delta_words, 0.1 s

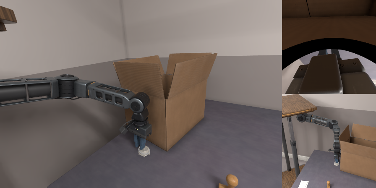R -39 437 523, -7 100 6, 79 9 -61, 18. Camera 1219, -3 33 94, 100 8 0

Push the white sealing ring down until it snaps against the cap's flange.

R right 1 up 1 near 2 tipnear 1 open 30
